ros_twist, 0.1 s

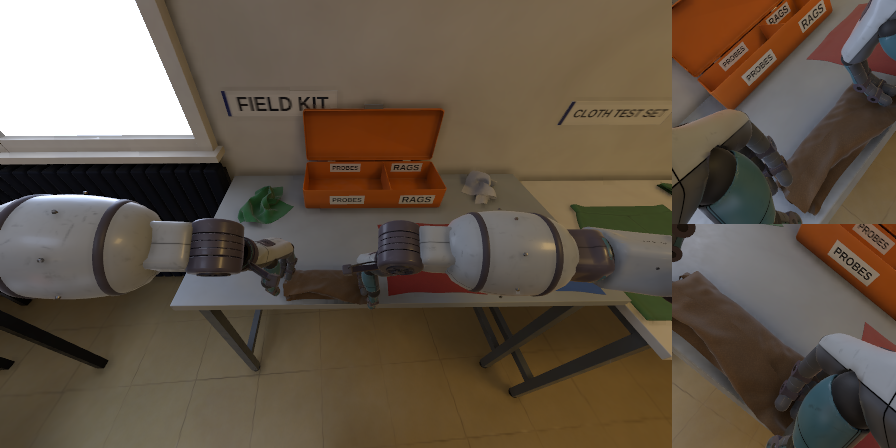R 518 -88 852, -31 -3 -95, 94 13 -31, 29, tips 22 33 153, 30 83 155, 6 83 155. L 526 141 910, -9 3 -100, -94 34 9, 30, tips 22 -33 153, 30 -84 154, 6 -84 155. Base. Head 0 45. Camera 197 0 1446, 71 0 -71, 0 -100 0

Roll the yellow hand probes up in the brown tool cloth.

right_twist: {linear: {x: 0.000, y: 0.000, z: -0.005}, angular: {x: 0.00, y: 0.00, z: 0.00}}
right_gripper: {position: 0.030}
right_thumb: {thumb_x: 0.000, thumb_y: 0.000, thumb_z: 0.000}
right_index: {index_x: 0.000, index_y: 0.000, index_z: 0.000}
right_middle: {middle_x: 0.000, middle_y: 0.000, middle_z: 0.000}
left_twist: {linear: {x: 0.000, y: 0.000, z: 0.000}, angular: {x: 0.00, y: 0.00, z: 0.00}}
left_gripper: {position: 0.030}
left_thumb: {thumb_x: 0.000, thumb_y: 0.000, thumb_z: 0.000}
left_index: {index_x: 0.000, index_y: 0.000, index_z: 0.000}
left_middle: {middle_x: 0.000, middle_y: 0.000, middle_z: 0.000}
cmd_vel: {linear: {x: 0.000, y: 0.000}, angular: {z: 0.00}}
head: {pan: 0.00, tilt: 0.00}
